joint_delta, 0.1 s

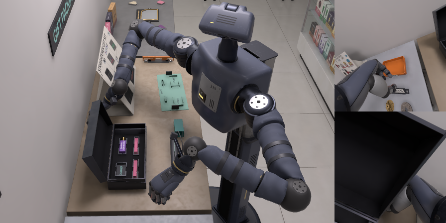R joints 69 83 -103 123 -157 49 -73, 455 -357 903, 14 24 -96, 87 -49 0, 38, tips 15 11 125, 15 83 126, 6 43 75, -10 40 66, -21 39 59. L joints 70 68 -63 129 60 -79 54, 480 249 1082, 0 0 -100, -100 9 0, 10, tips 15 -29 124, 15 -65 125, 6 -43 74, -10 -40 66, -21 -40 60. Torso joints 755. Base. Camera 882 933 2112, -40 -65 -64, -85 52 1

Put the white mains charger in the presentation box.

R500500500500500500500491t500509500i500491500m500500500r500500500l500500500 L500500500500500500500501t500500500i500501500m500500500r500500500l499500499 B500500500
